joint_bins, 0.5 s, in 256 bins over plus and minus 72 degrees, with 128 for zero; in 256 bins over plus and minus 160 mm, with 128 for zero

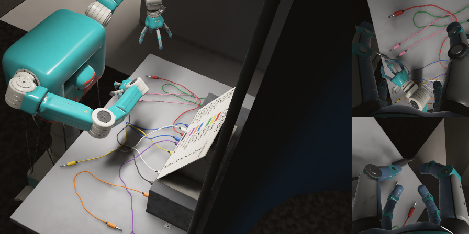R joints 78 1 -80 79 116 -60 -22, 214 187 66, -60 40 -70, -1 87 50, 40, tips 0 -27 123, 27 0 123, 0 27 123, -26 0 123. L joints 157 107 -130 137 113 -88 -82, 289 353 297, 16 0 -99, 69 71 12, 126, tips 0 73 123, 73 0 123, 0 -73 123, -72 0 123. Torso joints 464. Base. Camera 897 -1080 1513, -20 64 -74, 90 42 13

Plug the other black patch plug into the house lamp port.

122 121 121 121 125 134 124 81 128 128 128 128 128 128 128 128 128 128 128 128 128 128 128 128 128 128 128 255 128 128 128 128 128 128 128 128 128 128 128 128 129 128 128 128
